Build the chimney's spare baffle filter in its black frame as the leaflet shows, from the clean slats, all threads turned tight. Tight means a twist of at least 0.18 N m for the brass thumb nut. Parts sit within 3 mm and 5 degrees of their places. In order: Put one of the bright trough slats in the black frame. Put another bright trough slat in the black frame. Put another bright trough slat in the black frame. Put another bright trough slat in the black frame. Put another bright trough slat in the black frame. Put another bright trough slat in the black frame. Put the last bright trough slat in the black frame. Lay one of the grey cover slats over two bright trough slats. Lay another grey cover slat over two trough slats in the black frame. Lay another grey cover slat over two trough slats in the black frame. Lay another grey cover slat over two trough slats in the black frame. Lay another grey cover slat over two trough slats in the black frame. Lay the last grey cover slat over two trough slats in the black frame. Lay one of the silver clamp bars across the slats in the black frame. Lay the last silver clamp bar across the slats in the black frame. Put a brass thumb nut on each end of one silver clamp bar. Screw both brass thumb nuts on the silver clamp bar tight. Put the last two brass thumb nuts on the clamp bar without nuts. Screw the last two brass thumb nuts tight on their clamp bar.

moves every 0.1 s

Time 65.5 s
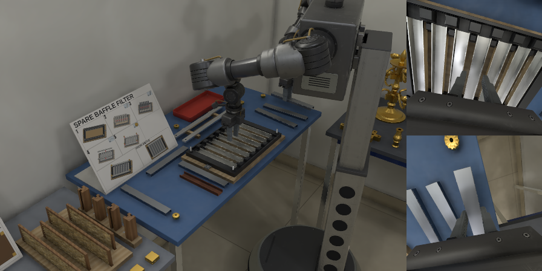C532 R603758747499600500569500572029e631648787 L528754652500600500562500578036e497659606

R477462472500499499500 L475475472500501500497
R465476460 L464488460499500499497
R457489452500498498500 L456496452
R452497446499498498500e400514471 L452500448500500500500e488486440
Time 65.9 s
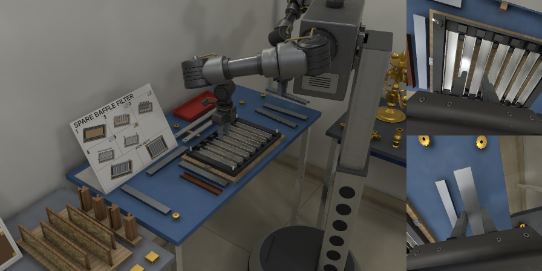C532 R591747734500600500568500573029e609648785 L515747639500600500562500578033e490652590

R452500443499497499500e402512460 L451501446
R453499444499497499500e411507452 L454502448
R455499444 L458505451
R454499445499498500500 L465514459
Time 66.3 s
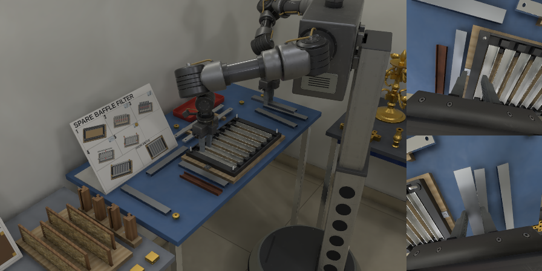C532 R572747711502600499566500575029e573652768 L496748618500600500563500578033e488648567

R454500446499497500500 L474526471
R453500446 L485533484
R453501446499498500500 L493530493
R459506452e467502450 L498520499
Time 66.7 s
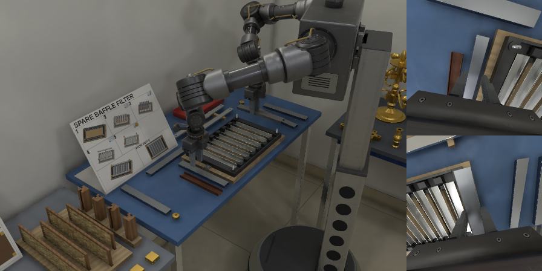C532 R553748690503600498563500577029e553654747 L489760610500600500563500578033e490653561

R467514461500499500500e477508458 L501509500
R478521474500499500500e488513470 L501502501500500500500
R490524487e499519485
R498519498e503514495
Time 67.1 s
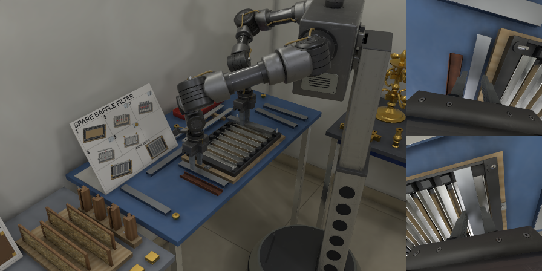C532 R543755678503600498562499578029e547658733 L489762610500600500563500578033e490655562

R500510501
R500502501
hold
hold
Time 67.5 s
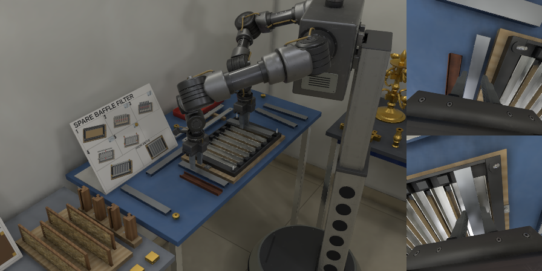C532 R543757678503600498562500578029e548660733 L489762610500600500563500578033e490655562

hold
hold
R501500501
R501500501
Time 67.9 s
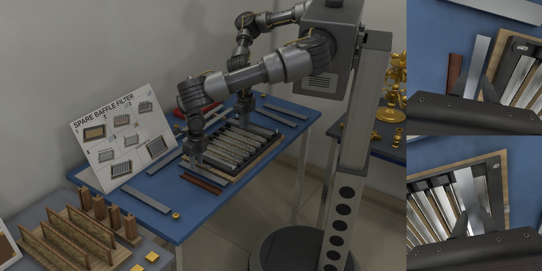C532 R543757678503600498562500578029e548660733 L489762610500600500563500578033e490655562

hold
hold
R500504500 L501506500
R501509500 L502512500
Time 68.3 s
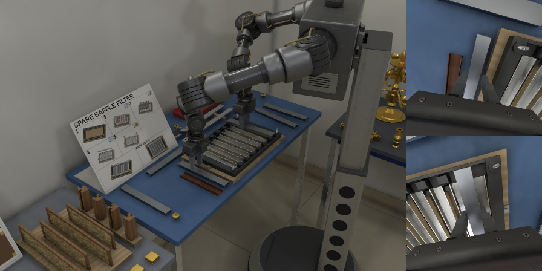C532 R543758678503600498562500578029e548660733 L489763610500600500563500578033e491656562

R501511500 L502516500
R500509500 L500515500
R498505501 L500511500
R497502502 L501507500
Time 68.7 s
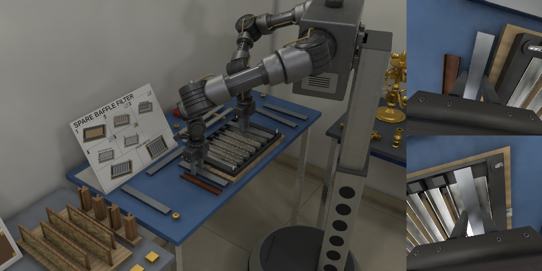C532 R543762679503600498562500578029e549663733 L489769610500600500563500578033e492660563

R498502502501500502500
R500503500502500503500 L500501500
hold
R500501500
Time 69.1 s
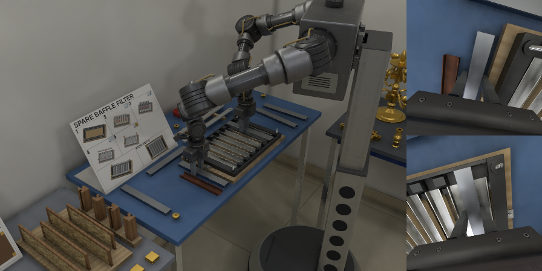C532 R542762679500600500562500578029e549664732 L489769610500600500563500578033e492660563

hold
L500500500500500500467
hold
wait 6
R500500500500500500510
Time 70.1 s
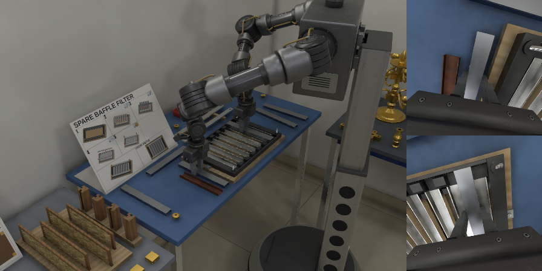C532 R543762679500600500562500578029e549664732 L489769610500600500563500578030e492660563

R500500500500500500506
hold
hold
R500495500 L500494500
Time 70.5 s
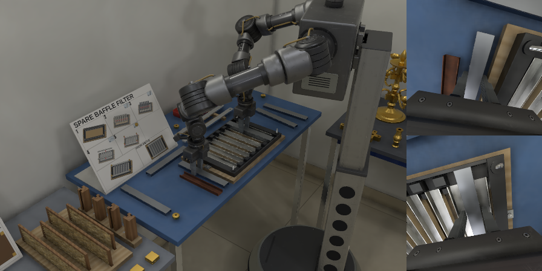C532 R542762679500600500562500578035e549664732 L489769610500600500563500578030e492660563

R500485500 L500484500
R502473502500500500503 L501470502
R505465506500501500500 L504458505e492471498
R513467514 L510455512
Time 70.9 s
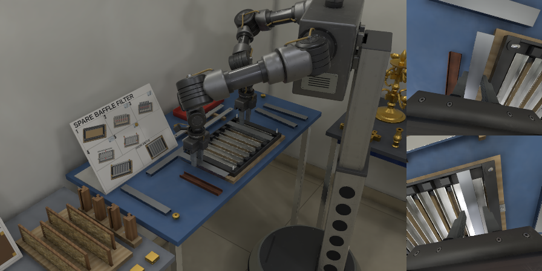C532 R544751680500600500563500578038e547658734 L490756611500600500563500578030e490653561

R523478525500502500500 L518462522499500499500
R532490537500503499500 L527475535498500498500
R539497546500504499500e529497546 L533489545498500498500
R543500552500505500500e537497551 L534503545498500498500
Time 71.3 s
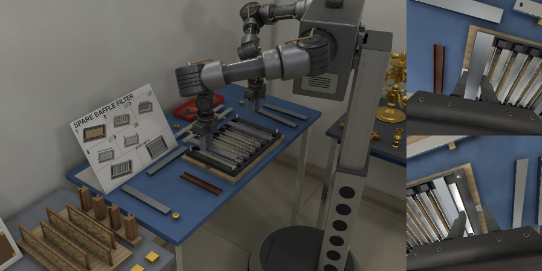C532 R557747695500600500566500575038e554654748 L501748625502600499563500578030e488648572

R545500553500505500500e544497552 L528516536
R544503549500504500500e550499550 L518522522
R541507544500504499500 L509523510
R534516537 L502518501
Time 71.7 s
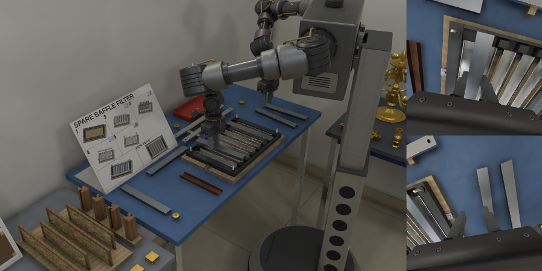C532 R573749714500600500571500571038e574653768 L507756633503600498562500578030e490655585

R524527527 L500510499
R513532516500501500500
R505529507
R501519501
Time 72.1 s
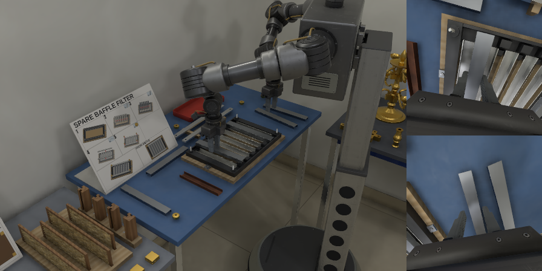C532 R579761720500600500571500570038e588660774 L507758633502600498562500578030e491657585

R500509499
hold
hold
hold
